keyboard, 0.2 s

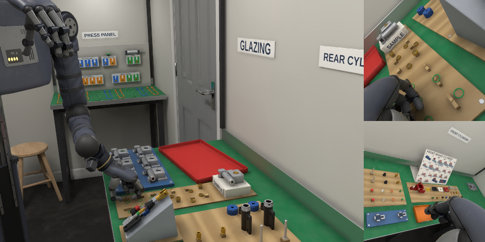R -280 55 758, 0 100 0, 90 0 -44, 96, tips 15 -12 123, 21 106 124, 4 106 125, -13 107 122, -28 104 102. L -194 561 1053, 2 100 1, -99 2 -14, 15, tips 17 -26 107, 17 -68 108, 6 -43 74, -10 -41 66, -21 -39 59. Base. Camera 566, -1 27 96, 100 3 0

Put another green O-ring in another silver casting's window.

L> f1
